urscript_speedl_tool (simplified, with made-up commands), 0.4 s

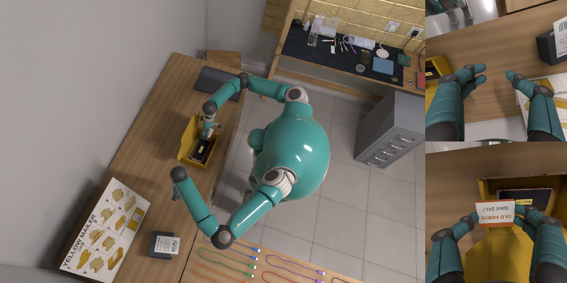R 25 1401 809, -1 100 -1, -37 -1 -93, 58, tips 0 -38 145, 12 37 146, -12 37 146. L -97 1297 408, 0 100 -1, -57 -1 -82, 34, tips 0 26 145, 12 -25 147, -12 -25 146. Base. Camera 1510, 3 88 47, 100 -4 0

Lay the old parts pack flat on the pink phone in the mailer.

right: speedl(in_tool([-0.013, 0.181, 0.011, 0.01, 0.01, 0.00]), a=5)
right: rq_move(166)
right: set_thumb([0.000, 0.000, 0.000])
right: set_index([0.000, 0.000, 0.000])
right: set_middle([0.000, 0.000, 0.000])
left: speedl(in_tool([0.000, 0.000, 0.000, 0.00, 0.00, 0.00]), a=5)
left: rq_move(186)
left: set_thumb([0.000, 0.000, 0.000])
left: set_index([0.000, 0.000, 0.000])
left: set_middle([0.000, 0.000, 0.000])
set_base([0.000, 0.000, 0.000])
